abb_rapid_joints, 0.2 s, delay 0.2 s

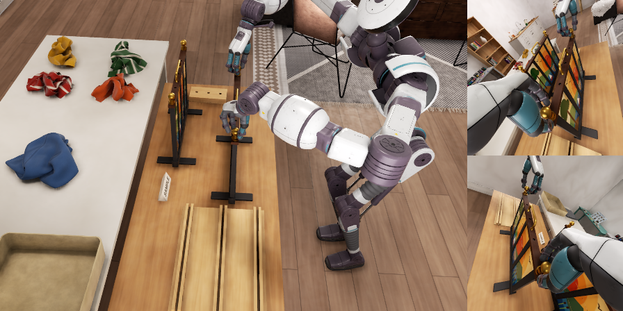R joints 143 69 -110 122 97 -53 6, 623 -221 395, 0 -1 -100, 67 74 -1, 33, tips 21 31 153, 34 85 155, 9 84 154. L joints 132 62 -99 109 107 -57 -16, 689 217 396, -1 1 -100, -52 86 1, 33, tips 22 -31 154, 34 -85 155, 9 -85 155. Torso joints 439. Base. Camera 884 1495 1453, -11 -73 -67, -99 11 4
T_ROB_R: MoveAbsJ [143.3,68.6,-110.1,122.4,96.5,-52.7,5.6], vmax, fine, tool0;
T_ROB_R: g_MoveTo 32.7;
T_ROB_R: Set_thumb [20.9,31.4,153.3];
T_ROB_R: Set_index [34.1,84.8,154.8];
T_ROB_R: Set_middle [9.1,84.2,154.1];
T_ROB_L: MoveAbsJ [131.7,62.3,-98.6,108.8,107.1,-56.6,-15.5], vmax, fine, tool0;
T_ROB_L: g_MoveTo 33.4;
T_ROB_L: Set_thumb [21.5,-30.9,153.8];
T_ROB_L: Set_index [34.0,-84.7,155.0];
T_ROB_L: Set_middle [9.0,-84.7,154.7];
Set_torso [439.3];
Set_base [0.0,0.0,0.0];

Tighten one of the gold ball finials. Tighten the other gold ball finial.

T_ROB_R: MoveAbsJ [136.4,64.6,-104.1,111.3,122.9,-61.8,-42.4], vmax, fine, tool0;
T_ROB_R: g_MoveTo 32.1;
T_ROB_R: Set_thumb [21.2,32.1,153.3];
T_ROB_R: Set_index [34.1,84.7,155.0];
T_ROB_R: Set_middle [9.2,84.3,154.1];
T_ROB_L: MoveAbsJ [136.8,63.4,-103.5,118.6,79.6,-57.9,34.7], vmax, fine, tool0;
T_ROB_L: Set_thumb [21.7,-31.1,153.8];
T_ROB_L: Set_index [34.2,-85.3,155.0];
T_ROB_L: Set_middle [9.0,-84.8,154.6];
Set_base [0.1,-0.1,0.0];
